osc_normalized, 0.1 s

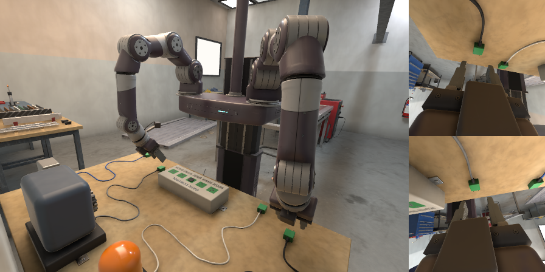R 259 -192 72, -61 2 -79, -3 -100 0, 48. L 283 396 72, -57 -3 -82, 4 -100 1, 48. Base. Camera 786 470 436, -76 -58 -30, -62 79 3

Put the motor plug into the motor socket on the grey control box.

[-0.002, 0.000, 0.003, -0.005, 0.004, 0.002, -0.02, 0.000, 0.000, 0.000, 0.000, 0.000, 0.000, -0.02, 0.000, 0.000, 0.000]
